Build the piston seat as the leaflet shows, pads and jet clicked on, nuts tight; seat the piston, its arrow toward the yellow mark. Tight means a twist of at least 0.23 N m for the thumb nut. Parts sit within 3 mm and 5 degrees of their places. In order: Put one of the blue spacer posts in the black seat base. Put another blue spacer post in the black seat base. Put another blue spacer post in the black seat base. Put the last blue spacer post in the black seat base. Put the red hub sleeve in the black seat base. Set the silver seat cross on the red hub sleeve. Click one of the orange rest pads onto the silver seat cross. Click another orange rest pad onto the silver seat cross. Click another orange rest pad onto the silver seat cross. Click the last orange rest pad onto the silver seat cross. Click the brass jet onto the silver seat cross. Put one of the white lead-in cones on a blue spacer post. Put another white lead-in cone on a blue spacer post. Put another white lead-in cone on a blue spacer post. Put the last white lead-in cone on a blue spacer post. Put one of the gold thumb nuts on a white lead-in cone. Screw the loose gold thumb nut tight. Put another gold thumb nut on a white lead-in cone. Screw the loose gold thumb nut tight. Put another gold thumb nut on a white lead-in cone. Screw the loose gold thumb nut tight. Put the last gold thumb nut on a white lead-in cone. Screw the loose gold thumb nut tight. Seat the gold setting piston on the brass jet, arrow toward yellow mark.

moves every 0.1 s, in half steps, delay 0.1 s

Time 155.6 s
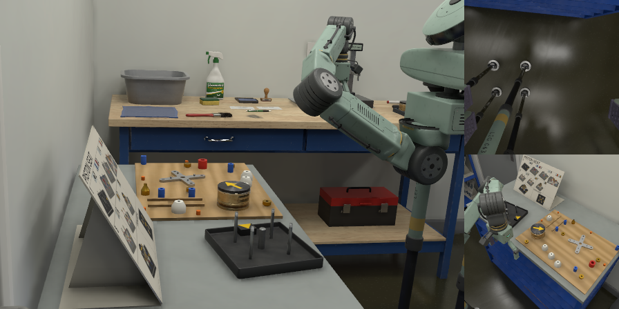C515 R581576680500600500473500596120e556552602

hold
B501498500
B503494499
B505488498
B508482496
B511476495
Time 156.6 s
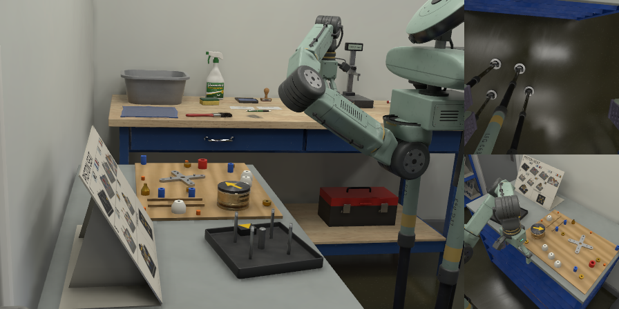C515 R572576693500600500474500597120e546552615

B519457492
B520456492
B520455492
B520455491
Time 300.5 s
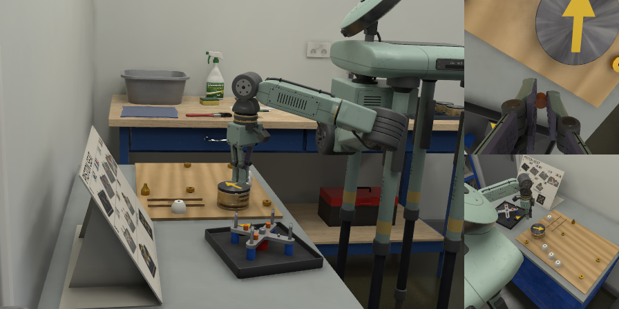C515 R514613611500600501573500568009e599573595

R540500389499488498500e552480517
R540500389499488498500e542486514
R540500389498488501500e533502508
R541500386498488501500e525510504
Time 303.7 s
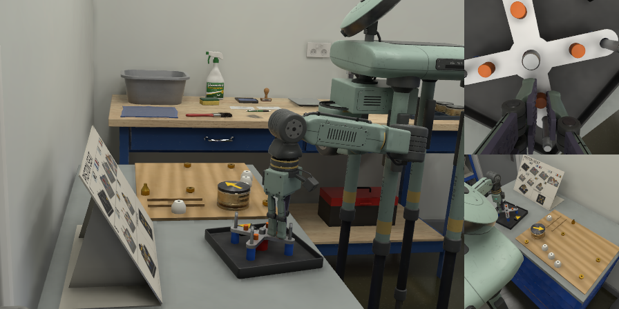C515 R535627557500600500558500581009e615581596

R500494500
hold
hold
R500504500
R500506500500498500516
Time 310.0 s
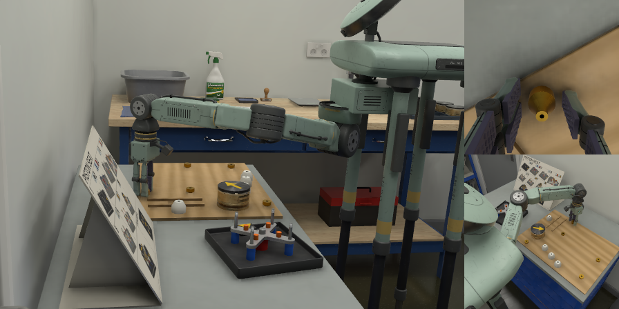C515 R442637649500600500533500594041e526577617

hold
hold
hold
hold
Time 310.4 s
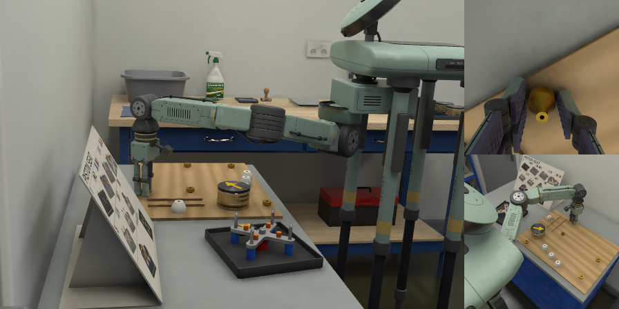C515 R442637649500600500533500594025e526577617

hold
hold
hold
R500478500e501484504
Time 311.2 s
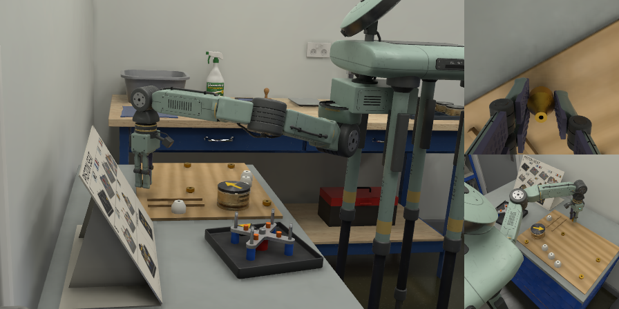C515 R442626649500600500533500594024e527569619

R539428459e542466479
R560460436e563480457
R573482420e579488445
R580496412e588494444
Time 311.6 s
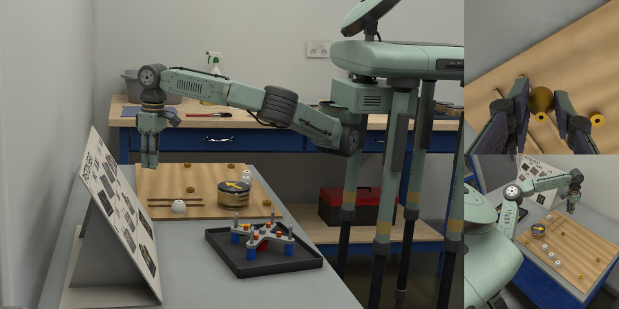C515 R449614641500600500533500594024e535565615

R580500412e590496450
R580500412e589502455
R581500411499502498500e589502460
R583500410e589504465
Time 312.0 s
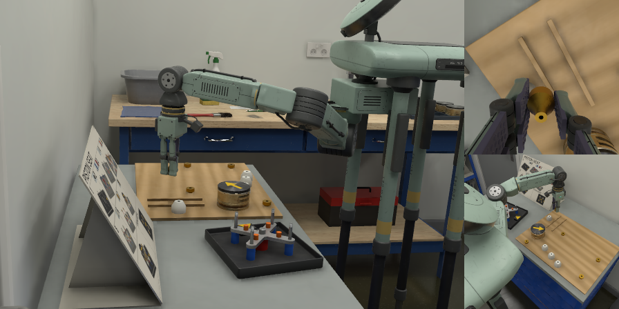C515 R466613624499600500533500594024e553564604

R580498412502502499500e586506472
R581500411e587508477
R581500411e585508480
R580500412e581508486
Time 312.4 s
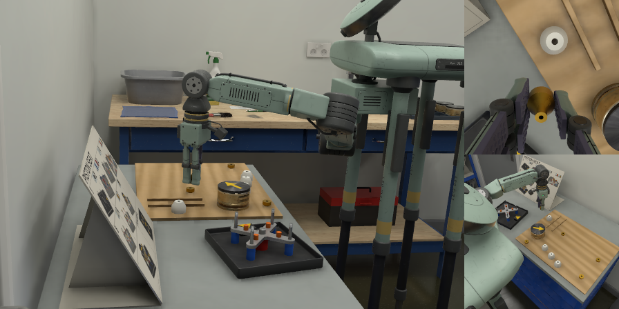C515 R485613604500600501534500594024e577565597

R580500412e577508491
R581500411499502498500e575510495
R581498414e569512497
R579498415e564510500
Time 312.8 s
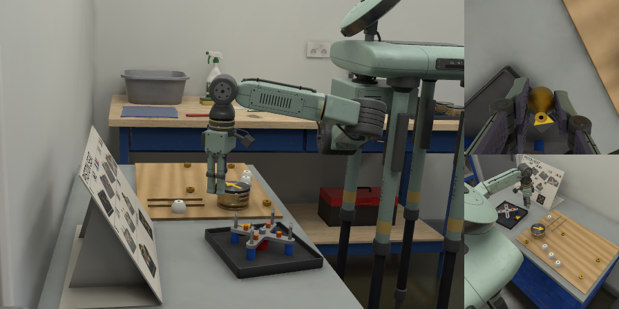C515 R502613586500600500535500594024e592568596

R578498414e558510502
R578500414e555510504
R571500424e545508504
R559500438e532506504
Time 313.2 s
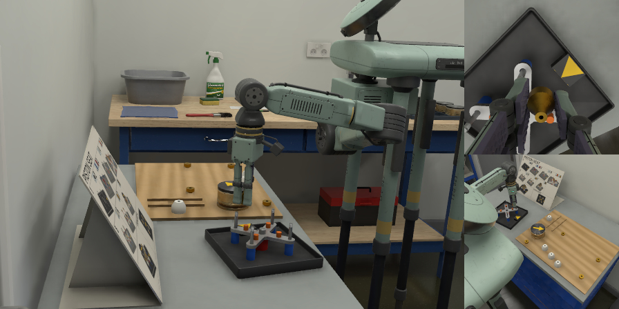C515 R516613570500600500535500594024e601569596

R540498456e520504503
R519500479e510500503
hold
R498500501500502500500
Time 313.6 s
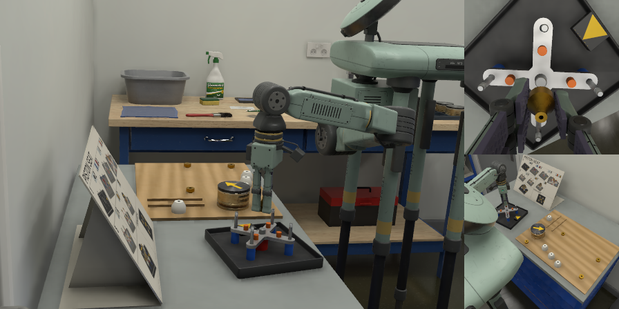C515 R525613561500600500535500594024e606570597

hold
hold
R500520500
R500540500
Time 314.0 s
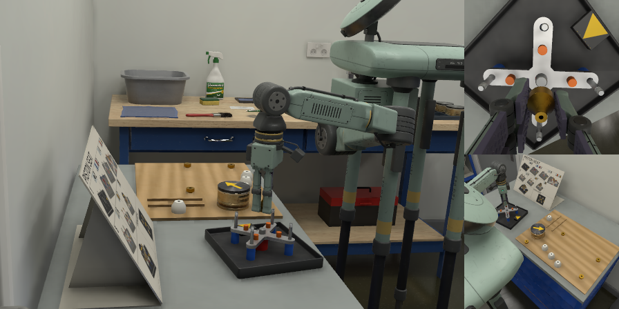C515 R525613561500600500536500593024e606570597

R500552500
R498548501
R498538501e509514499
R500528500
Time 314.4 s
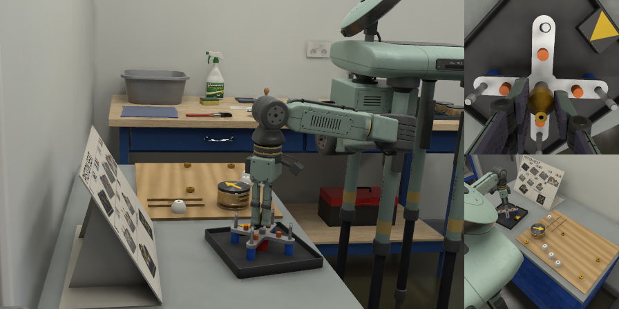C515 R525623561500600500536499593024e607576595

R500520500
R500522500
R500522500
R500522500
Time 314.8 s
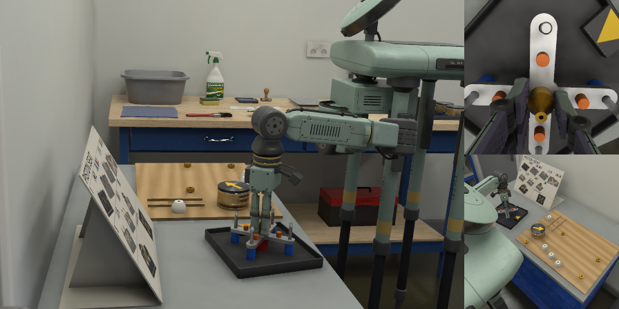C515 R525627561500600500536500593024e608577595

hold
R500520500500500500500
hold
hold
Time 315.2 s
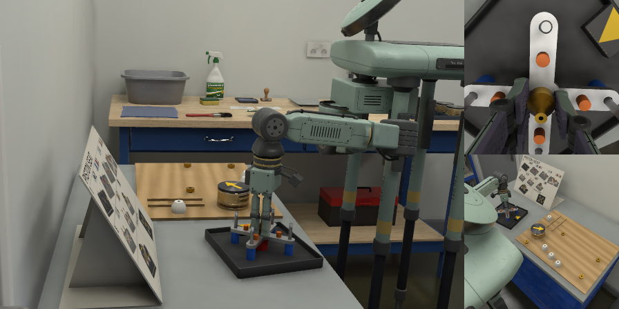C515 R525627561500600500536500593024e608578595

R498512501
R498506501
R498502501
R498496501
hold
R500496500
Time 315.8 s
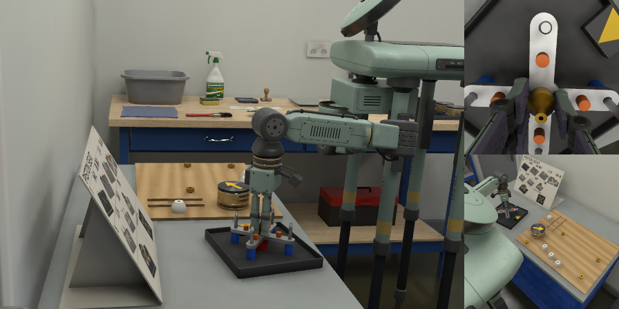C515 R525627561500600500536500593024e608578595

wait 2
R500484500
R500466500e495480504
R500448500e492470506
R500440500e490468507
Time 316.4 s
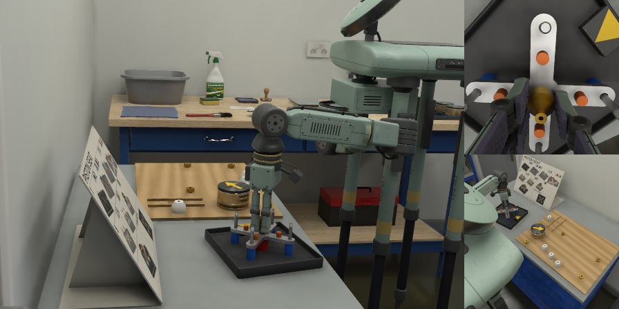C515 R525623561500600500536500593024e607574596

R499448498e492474506
R500460500
R500480500
hold
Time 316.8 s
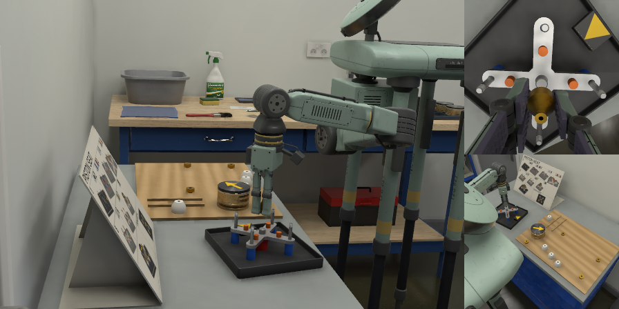C515 R525613561500600500536500593024e606571597

hold
hold
R500520500
R500542500
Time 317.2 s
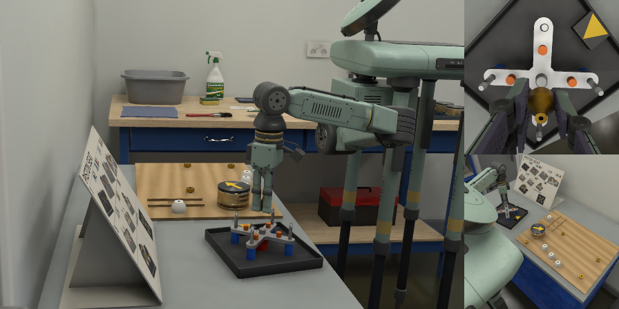C515 R525614561500600500536500593024e606571596

R502554499
R502550499e506522495
R500538500e506514498
R501526502e503512498
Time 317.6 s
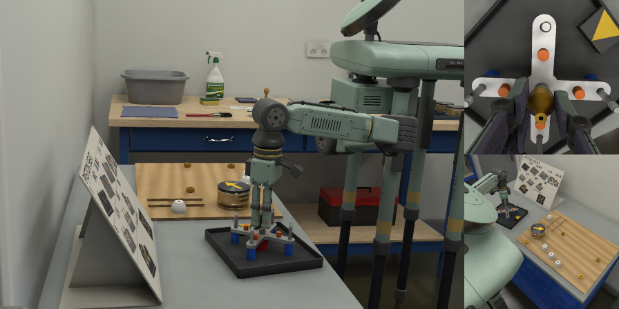C515 R525623561500600500536500593024e607575596

R500522500e503512498
R502520499e504508499
R500520500
R500520500
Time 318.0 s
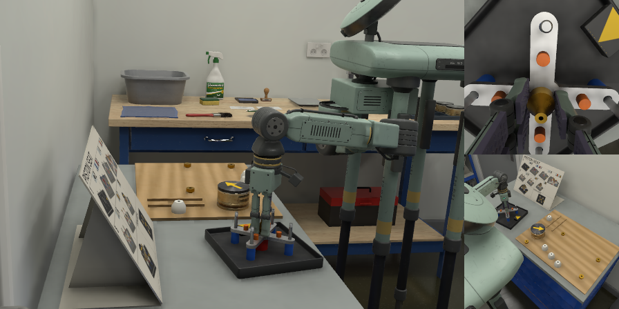C515 R525627561500600500536500593024e608577595

R500520500
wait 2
R502512499
R502506499
R502502499
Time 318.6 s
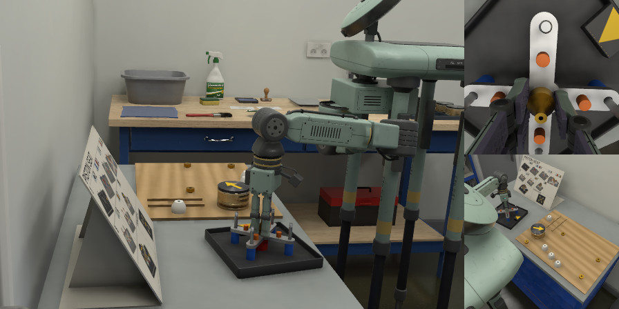C515 R525627561500600500536500593024e608578595

R502496499
hold
hold
hold
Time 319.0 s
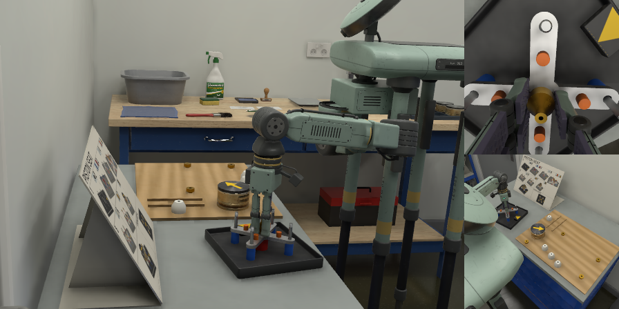C515 R525627561500600500536500593024e608578595

R500502500
R500504500500500500514
R500504500500500500511
hold
hold
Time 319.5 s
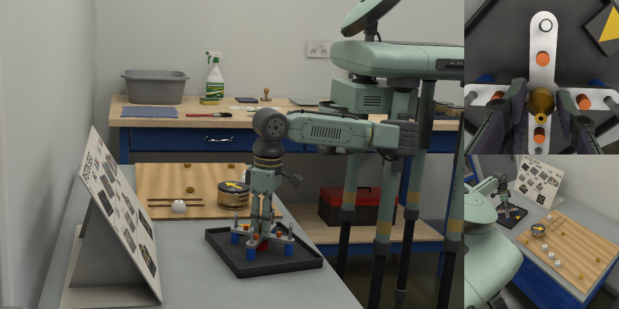C515 R525627561500600500536500593033e608578595

hold
hold
R500488500
R500476500
R500462500e496476505
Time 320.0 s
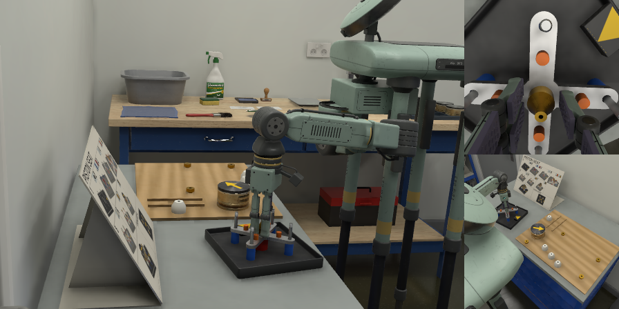C515 R525625561500600500536500593035e608577595

R499458498
R496464495
R497480492
R498492494
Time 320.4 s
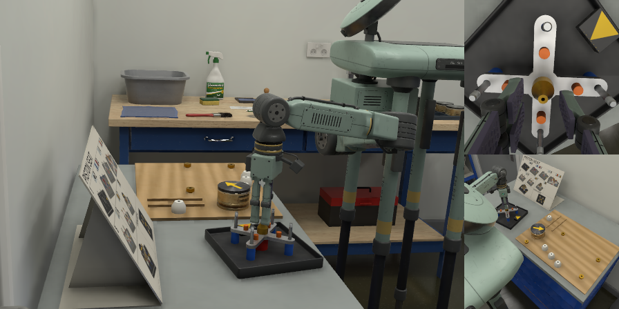C515 R525618560500600500536500593035e606573596

hold
hold
R500500500500500500465
hold
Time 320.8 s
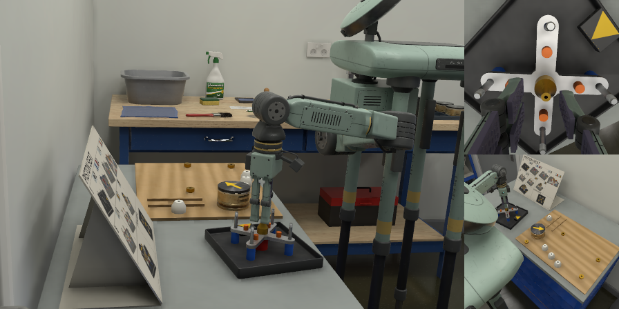C515 R525618560500600500536500593035e606573596

hold
hold
hold
hold
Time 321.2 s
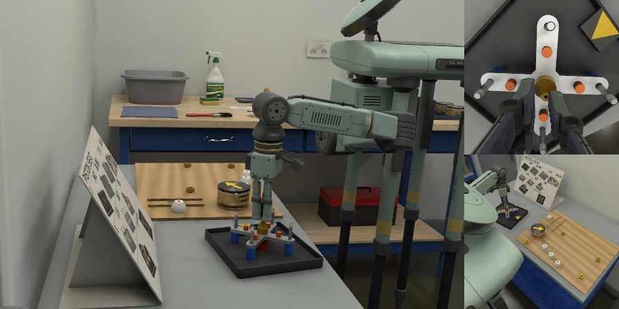C515 R525618560500600500536500593009e606573596

hold
hold
hold
hold
R500506500
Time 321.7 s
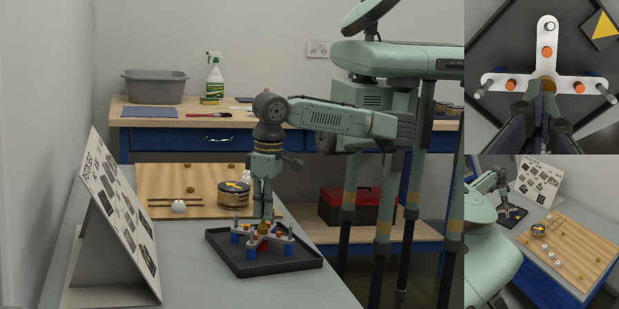C515 R525618560500600500536500593000e606573596

R500512500
R500516500
R500516500
R500522500
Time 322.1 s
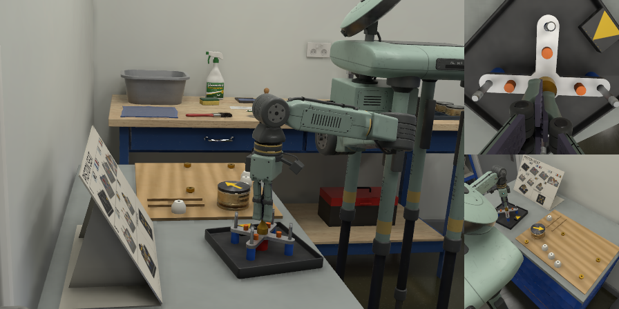C515 R525619560500600500536500593000e606574596

R500526500
R500526500
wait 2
R500516500
R500506500
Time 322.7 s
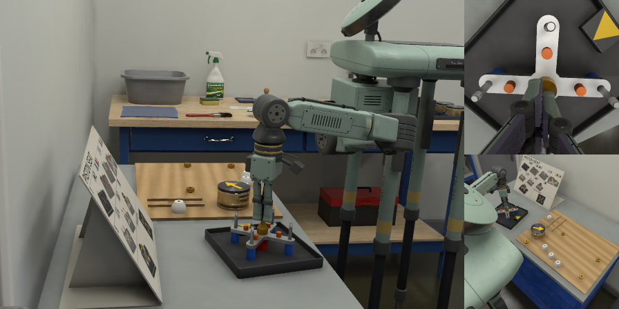C515 R525619560499600500536501593000e606575595

R500498500
R500490500500500500535e500488503
hold
hold
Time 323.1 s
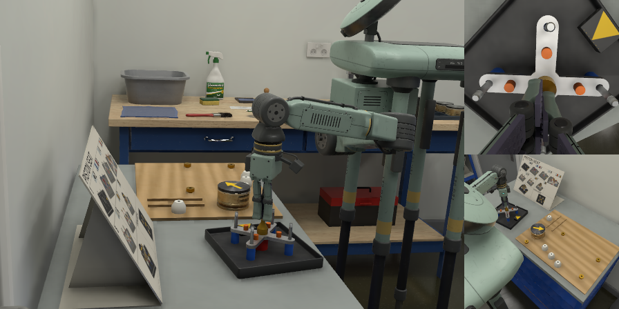C515 R525618560500600500536500593002e606573596

R500500500
hold
hold
hold
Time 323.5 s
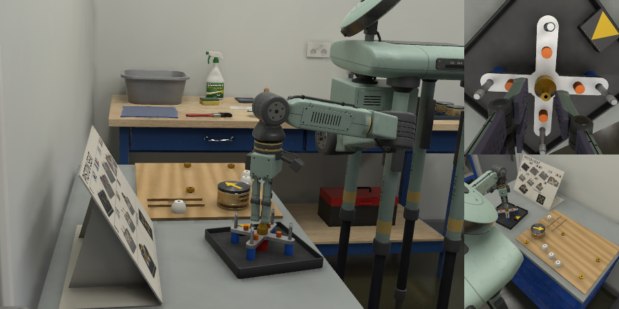C515 R525618560500600500536500593035e606573596

hold
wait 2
R502506503
R503516508
R503528508
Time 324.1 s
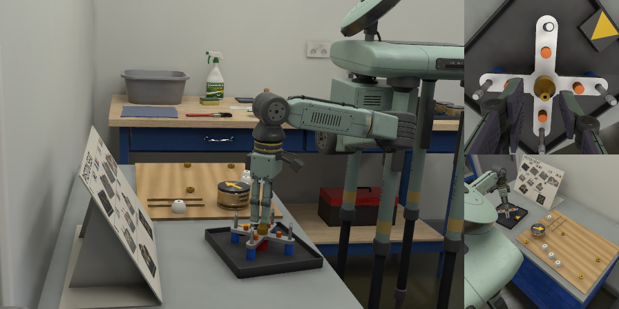C515 R525619560500600500536500593035e607574596

R502536503
R502536499
R500530500
R498516501
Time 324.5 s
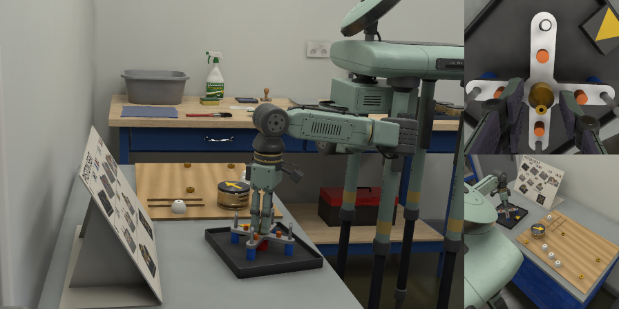C515 R525625561500600500536500593035e608577595

R500506500
hold
R502500499500500500480
R500500500
hold
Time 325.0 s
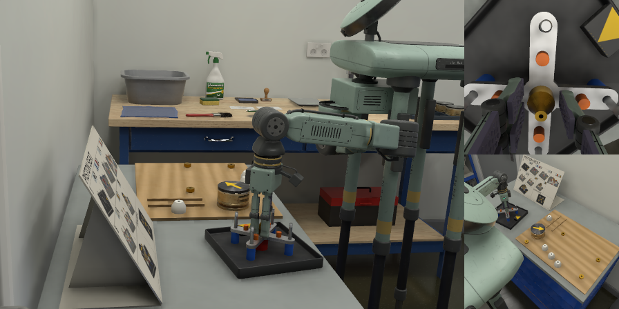C515 R525627561500600500536500593033e608578595

hold
hold
hold
hold
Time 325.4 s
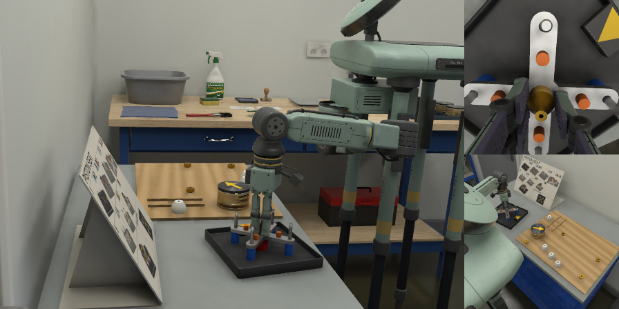C515 R525627561500600500535500593024e608578595

hold
R500498500
R500496500
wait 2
R500498500
R500500500500500500515
R500500500500500500511
hold
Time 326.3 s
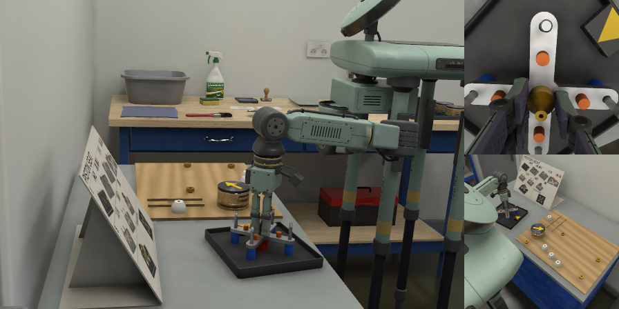C515 R525627561500600500535500594031e608578595

hold
hold
hold
R500482500e498484504
R500458500e495472506
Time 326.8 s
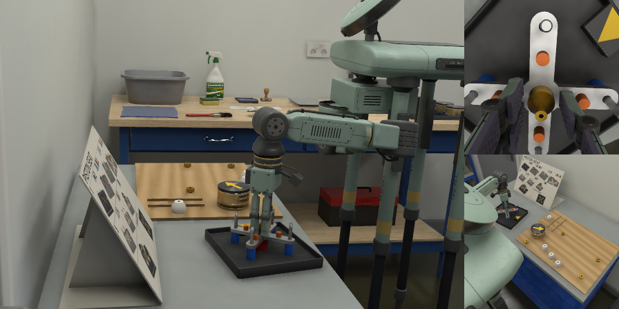C515 R525627561500600500536500593035e608578595

R498432501e490466507
R494420505500502500520e486462508
R481432519500504500500
R466454535500510500500
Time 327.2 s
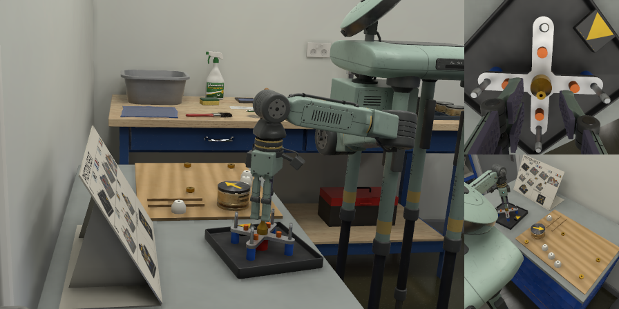C515 R525615561500600500536500593036e606572596

R447484556500514500500
R430500571500518500500e455492496
R422510579500520500500e445494496
R420510580500522500500e440496496
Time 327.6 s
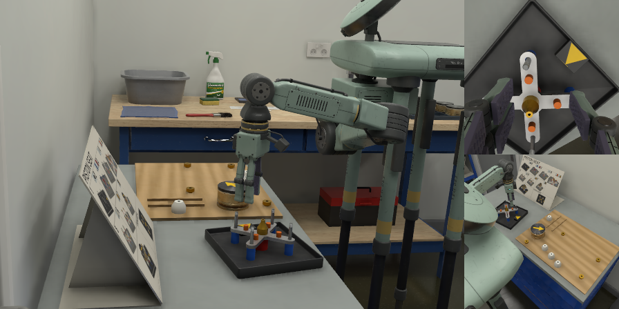C515 R513610573500600500546500589055e597568596

R421510582500522500500e436498497
R421510582500522500500e432500498
R423510581500522500500e428504500
R422510579501520502500e425500505
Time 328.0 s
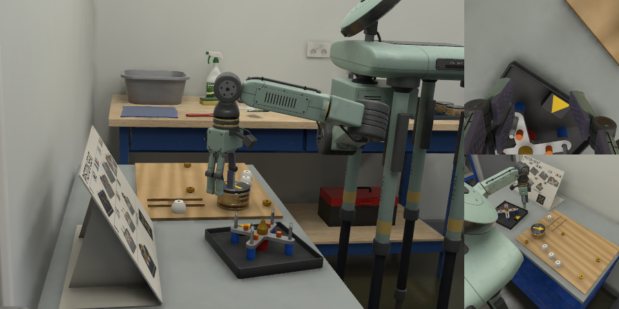C515 R496612590500600499559500581055e583568595

R422510579501520502500e423500509
R422510579501522502500e422502512
R428516575500524500500e423508514
R439524562500522500500e435512513
